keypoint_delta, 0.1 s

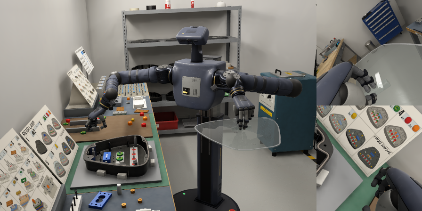R -377 645 1688, 0 100 0, -93 0 -38, 27, tips 16 18 107, 16 76 107, 6 43 74, -10 40 66, -21 39 59. L 342 500 1294, 3 98 -18, -15 19 97, 7, tips 16 -35 124, 25 -58 125, 7 -57 125, -10 -43 56, -22 -42 51. Base. Camera 734, -1 29 96, 100 4 0

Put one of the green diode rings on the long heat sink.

R468504544505500499495500501t499500500i500501501m500500500r500500500l500500500 L500499501501498492499500506t501481493i497509496m499511494r500500500l501501501 B500500500
